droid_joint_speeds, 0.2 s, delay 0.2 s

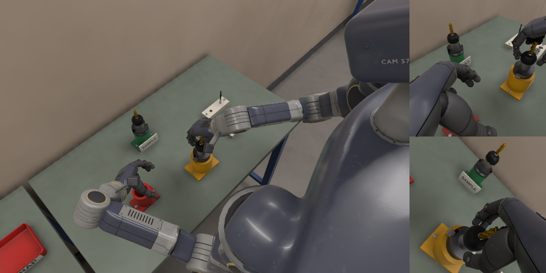R joints 32 36 -87 105 7 -82 54, 440 -18 143, -1 0 -100, 98 17 -1, 45, tips 15 17 124, 24 77 125, 6 77 125, -10 41 59, -22 40 53. L joints 20 21 7 90 49 -106 -28, 443 194 183, -28 -50 -82, -87 50 -1, 81, tips 15 1 124, 23 -95 126, 6 -94 126, -10 -41 66, -22 -39 59. Torso joints 768. Base. Camera 56 350 962, 40 -40 -82, -72 -69 -1

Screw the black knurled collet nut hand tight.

[0.11, 0.69, -0.12, -0.42, 1.99, 0.79, -2.27, 0.52, 0.000, 0.000, 0.000, 0.000, 0.000, 0.000, 0.000, 0.000, 0.000, 0.000, 0.002, 0.005, 0.000, 0.000, 0.000, 0.00, 0.00, 0.00, 0.01, 0.00, 0.00, 0.00, 0.16, 0.000, 0.000, 0.000, 0.000, 0.000, 0.000, 0.000, 0.000, 0.000, 0.000, 0.000, 0.000, 0.000, 0.000, 0.000, 0.000, 0.000, 0.000, 0.00]
